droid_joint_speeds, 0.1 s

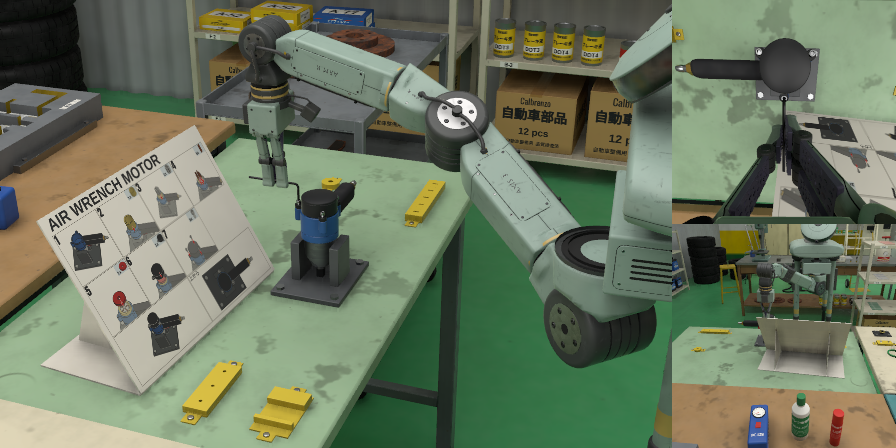R joints 49 118 -106 39 -62 103 171, 794 -324 196, -3 -3 -100, 4 100 -3, 3. Torso joints 574. Base. Camera 225 1184 905, 26 -85 -45, -96 -29 -1

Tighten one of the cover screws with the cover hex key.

[-0.16, 0.29, -1.05, -0.06, 0.95, -0.24, -0.02, 1.00, -0.005, 0.000, 0.000, 0.00]
